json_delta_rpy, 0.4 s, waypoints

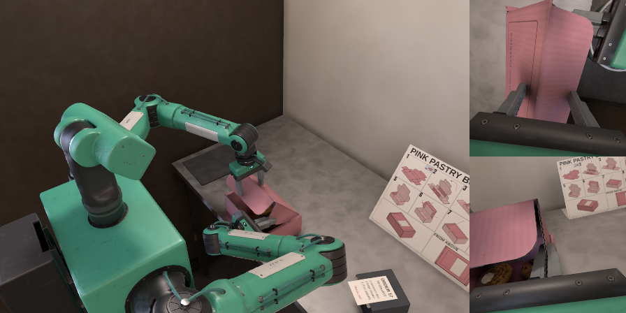R 533 86 119, 98 -5 -17, -5 -100 -2, 2. L 536 201 183, 8 0 -100, -100 4 -8, 71. Base. Camera -17 -638 1083, 41 68 -61, 83 -55 -7

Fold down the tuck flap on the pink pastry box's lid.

{"right": {"position": {"x": 0.5, "y": 0.2, "z": 1.5}, "rotation": {"roll": -0.2, "pitch": 0.2, "yaw": -0.3}, "grip": 0.38}, "left": {"position": {"x": -0.7, "y": 1.2, "z": -5.4}, "rotation": {"roll": 0.3, "pitch": 0.6, "yaw": 0.0}}, "base": {"forward": 0.6, "left": -0.2, "turn_left": 0.0}}
